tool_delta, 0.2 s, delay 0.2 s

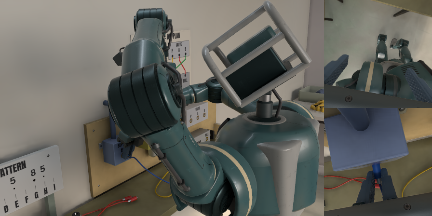R -151 509 1187, -30 92 26, 65 0 76, 13. L -23 222 722, 0 100 0, 63 0 77, 110. Base. Camera 677, -1 27 96, 100 3 0

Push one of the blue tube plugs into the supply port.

R500500499500500500517 L499500500 B500500500
